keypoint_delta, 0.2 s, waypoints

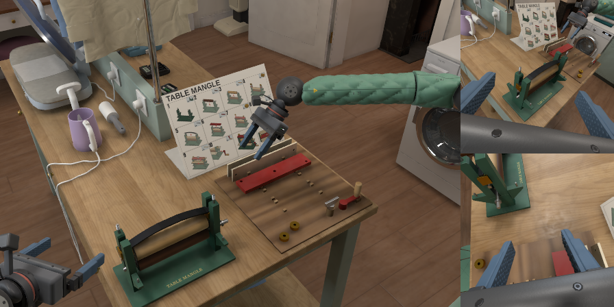R 51 824 1064, -56 75 -36, -54 0 84, 65. L -311 667 549, 31 37 88, 94 0 -33, 110. Base. Camera 1032, -1 62 79, 100 1 0

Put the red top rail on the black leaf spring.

R542517545490489494490489494 L500500500500500501500499500 B500501500
